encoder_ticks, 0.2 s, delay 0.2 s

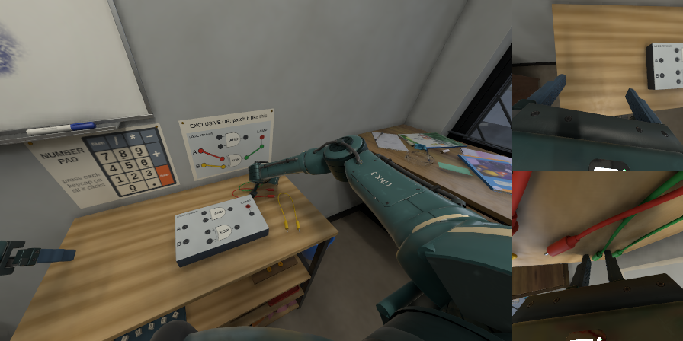R joints 86 27 -123 63 46 -64 -68, 664 -344 795, 52 -56 -64, 74 67 0, 26. L joints 111 81 -108 129 -103 66 -144, 431 296 960, 48 -13 -87, -27 -96 0, 110. Torso joints 344. Base. Camera 110 -34 1289, 75 -32 -58, -39 -92 0
3021,2350,652,2764,2571,1325,1272,26,3314,2969,819,3519,879,2794,410,110,344,0,0,2048

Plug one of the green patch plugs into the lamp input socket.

3020,2349,652,2762,2571,1326,1272,0,3313,2968,819,3518,880,2794,410,110,344,0,0,2048
